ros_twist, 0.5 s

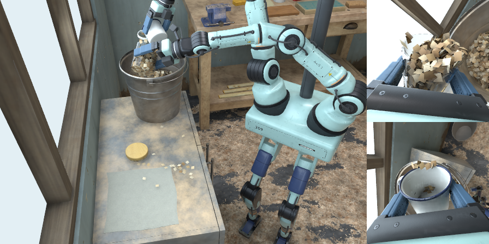R 100 -620 1141, 30 -28 -91, -89 26 -37, 81. L 302 -499 1139, 43 -83 -35, -56 6 -83, 91. Camera 1086 274 1748, -61 -47 -64, -59 81 -3

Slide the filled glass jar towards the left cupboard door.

right_twist: {linear: {x: 0.000, y: 0.000, z: 0.000}, angular: {x: 0.00, y: 0.00, z: 0.00}}
right_gripper: {position: 0.071}
left_twist: {linear: {x: -0.003, y: -0.003, z: 0.008}, angular: {x: -0.25, y: 0.64, z: 0.01}}
left_gripper: {position: 0.081}
